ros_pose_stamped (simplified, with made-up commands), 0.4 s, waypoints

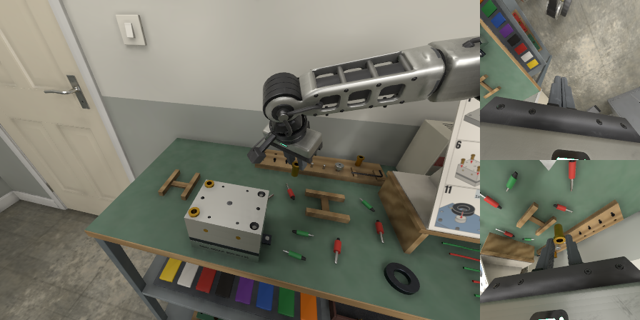R 433 -299 154, 20 -45 -87, 92 40 0, 22. L 334 260 224, 0 0 -100, -19 98 0, 0. Base. Head -21 36. Camera 122 -31 444, 75 -28 -59, -35 -94 0
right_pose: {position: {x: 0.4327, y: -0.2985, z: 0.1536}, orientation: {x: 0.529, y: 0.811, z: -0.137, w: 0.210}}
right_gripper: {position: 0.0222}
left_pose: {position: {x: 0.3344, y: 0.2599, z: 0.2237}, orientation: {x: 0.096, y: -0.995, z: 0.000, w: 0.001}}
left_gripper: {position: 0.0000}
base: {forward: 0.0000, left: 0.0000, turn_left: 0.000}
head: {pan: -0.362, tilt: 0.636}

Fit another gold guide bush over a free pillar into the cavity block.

right_pose: {position: {x: 0.4068, y: -0.2081, z: 0.1670}, orientation: {x: 0.437, y: 0.865, z: -0.112, w: 0.220}}
right_gripper: {position: 0.0004}
left_pose: {position: {x: 0.3344, y: 0.2598, z: 0.2237}, orientation: {x: 0.096, y: -0.995, z: 0.000, w: 0.001}}
left_gripper: {position: 0.0050}
base: {forward: 0.0000, left: -0.0001, turn_left: 0.000}
